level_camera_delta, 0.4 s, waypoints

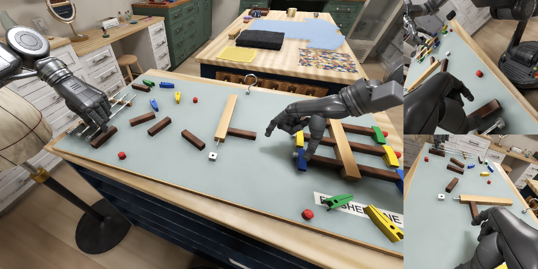R 200 306 265, -21 96 -20, -67 0 74, 58, tips 15 -3 125, 15 96 125, 6 44 74, -10 40 66, -21 40 59. L -307 321 349, 1 100 0, -92 1 40, 16, tips 15 -25 125, 16 -69 126, 6 -44 74, -10 -40 66, -22 -39 59. Base. Camera 390, -2 72 70, 100 2 0

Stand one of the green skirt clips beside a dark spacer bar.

R550500446485436509499t500500500i500499501m500500500r500500500l500500500 L499502499500502501501t500500500i500500500m500500499r500500500l500500499 B500500500
